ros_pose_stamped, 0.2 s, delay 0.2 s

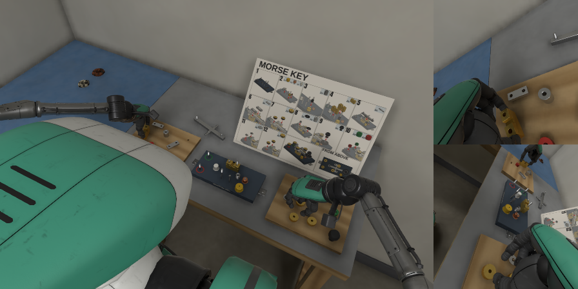R 431 -240 77, 0 0 -100, 23 97 0, 10, tips 16 29 124, 15 65 125, 6 43 74, -10 40 66, -21 39 59. L 513 334 42, 0 0 -100, -96 -28 0, 23, tips 15 -20 124, 14 -72 125, 6 -44 67, -10 -40 59, -21 -40 54. Base. Camera -45 -220 849, 58 28 -77, 44 -90 1
right_pose: {position: {x: 0.4308, y: -0.2397, z: 0.0771}, orientation: {x: 0.117, y: 0.993, z: -0.001, w: 0.001}}
right_gripper: {position: 0.0105}
right_thumb: {thumb_x: 0.0156, thumb_y: 0.0288, thumb_z: 0.1238}
right_index: {index_x: 0.0155, index_y: 0.0654, index_z: 0.1253}
right_middle: {middle_x: 0.0061, middle_y: 0.0432, middle_z: 0.0741}
right_ring: {ring_x: -0.0101, ring_y: 0.0403, ring_z: 0.0659}
right_little: {little_x: -0.0215, little_y: 0.0393, little_z: 0.0592}
left_pose: {position: {x: 0.5130, y: 0.3338, z: 0.0419}, orientation: {x: 0.799, y: -0.601, z: 0.000, w: 0.001}}
left_gripper: {position: 0.0233}
left_thumb: {thumb_x: 0.0152, thumb_y: -0.0199, thumb_z: 0.1244}
left_index: {index_x: 0.0140, index_y: -0.0724, index_z: 0.1250}
left_middle: {middle_x: 0.0064, middle_y: -0.0439, middle_z: 0.0666}
left_ring: {ring_x: -0.0097, ring_y: -0.0397, ring_z: 0.0593}
left_little: {little_x: -0.0212, little_y: -0.0400, little_z: 0.0539}
base: {forward: 0.0000, left: 0.0000, turn_left: 0.000}

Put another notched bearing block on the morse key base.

right_pose: {position: {x: 0.4307, y: -0.2397, z: 0.0770}, orientation: {x: 0.117, y: 0.993, z: -0.001, w: 0.001}}
right_gripper: {position: 0.0106}
right_thumb: {thumb_x: 0.0154, thumb_y: 0.0286, thumb_z: 0.1239}
right_index: {index_x: 0.0154, index_y: 0.0650, index_z: 0.1249}
right_middle: {middle_x: 0.0060, middle_y: 0.0433, middle_z: 0.0743}
right_ring: {ring_x: -0.0102, ring_y: 0.0403, ring_z: 0.0651}
right_little: {little_x: -0.0212, little_y: 0.0391, little_z: 0.0587}
left_pose: {position: {x: 0.5131, y: 0.3327, z: 0.0465}, orientation: {x: 0.799, y: -0.601, z: 0.000, w: 0.001}}
left_gripper: {position: 0.0084}
left_thumb: {thumb_x: 0.0172, thumb_y: -0.0509, thumb_z: 0.1144}
left_index: {index_x: 0.0191, index_y: -0.0419, index_z: 0.1151}
left_middle: {middle_x: 0.0064, middle_y: -0.0450, middle_z: 0.0625}
left_ring: {ring_x: -0.0097, ring_y: -0.0415, ring_z: 0.0560}
left_little: {little_x: -0.0214, little_y: -0.0416, little_z: 0.0505}
base: {forward: 0.0001, left: 0.0002, turn_left: 0.000}
